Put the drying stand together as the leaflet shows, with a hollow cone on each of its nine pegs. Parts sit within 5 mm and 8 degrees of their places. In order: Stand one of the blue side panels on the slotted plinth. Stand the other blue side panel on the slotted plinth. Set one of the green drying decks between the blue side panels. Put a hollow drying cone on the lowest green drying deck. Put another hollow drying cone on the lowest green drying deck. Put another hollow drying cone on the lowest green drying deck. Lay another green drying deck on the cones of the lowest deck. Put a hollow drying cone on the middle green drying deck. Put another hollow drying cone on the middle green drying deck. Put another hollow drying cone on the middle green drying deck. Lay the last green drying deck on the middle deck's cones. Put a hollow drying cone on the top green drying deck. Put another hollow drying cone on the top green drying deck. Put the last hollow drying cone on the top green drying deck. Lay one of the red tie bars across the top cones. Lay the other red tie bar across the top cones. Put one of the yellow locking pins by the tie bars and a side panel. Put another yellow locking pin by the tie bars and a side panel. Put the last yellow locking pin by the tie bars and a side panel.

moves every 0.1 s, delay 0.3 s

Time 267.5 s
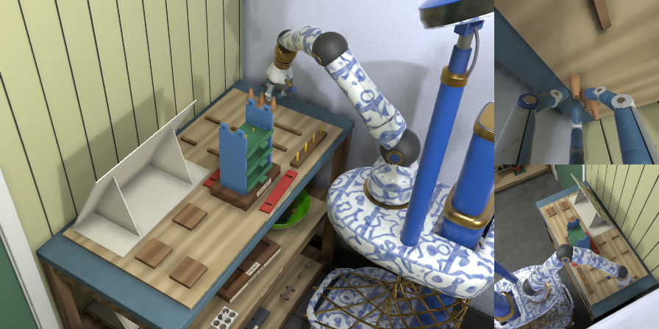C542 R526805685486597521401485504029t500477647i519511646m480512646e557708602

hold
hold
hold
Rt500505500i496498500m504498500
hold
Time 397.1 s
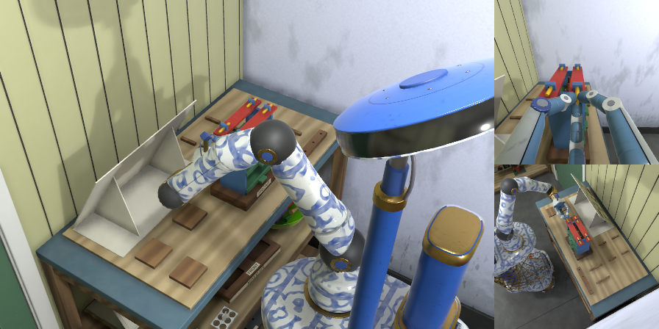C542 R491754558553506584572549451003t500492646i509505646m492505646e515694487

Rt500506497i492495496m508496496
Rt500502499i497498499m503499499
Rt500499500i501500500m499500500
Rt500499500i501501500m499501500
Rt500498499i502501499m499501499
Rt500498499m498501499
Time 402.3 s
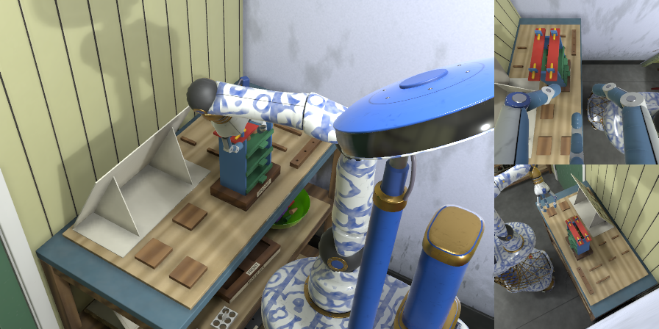C542 R500727536534579551552530420056t500464647i531518647m469518647e556682478

hold
hold
hold
hold
hold
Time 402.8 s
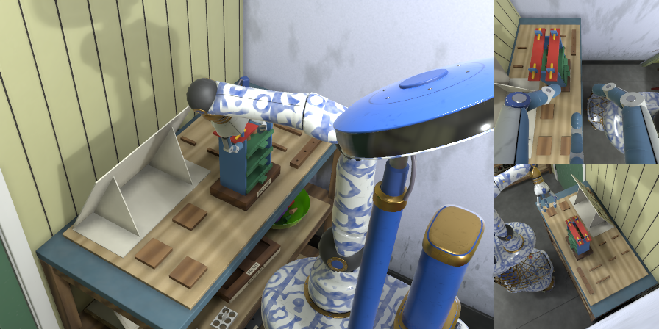C542 R500727536534579551552530420056t500464647i531518647m469518647e556682478

done
